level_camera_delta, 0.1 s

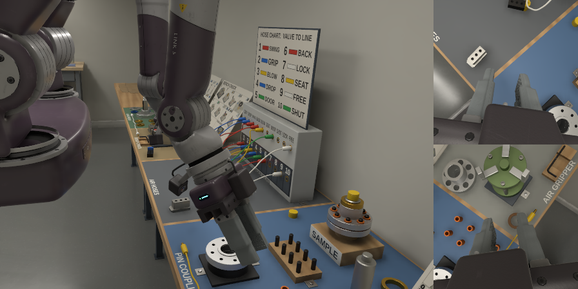R 67 311 453, 49 83 -25, -46 0 -89, 30. L -63 309 899, 30 83 48, 84 0 -54, 30. Base. Camera 550, 1 31 95, 100 -4 0

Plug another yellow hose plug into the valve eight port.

R499500501500500500500 L500500501500500500500 B486461500
